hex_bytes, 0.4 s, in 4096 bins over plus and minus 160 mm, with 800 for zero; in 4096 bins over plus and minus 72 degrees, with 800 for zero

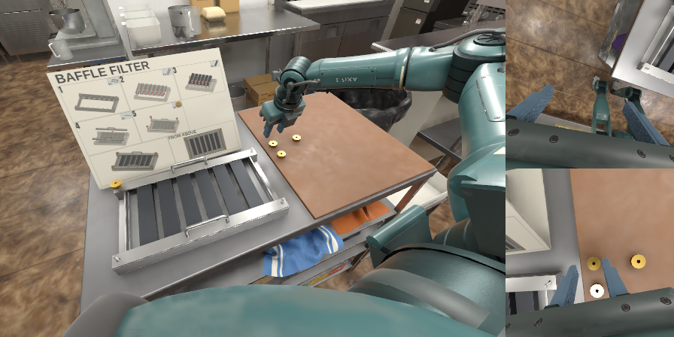R 63 412 555, -17 94 30, 87 0 50, 38. L -394 250 47, -1 100 0, 87 1 50, 110. Base. Head -30 46. Camera 489, 0 72 69, 100 0 0

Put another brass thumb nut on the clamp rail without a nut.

78183F9B7800800800A75800800800800800800000800800800800800
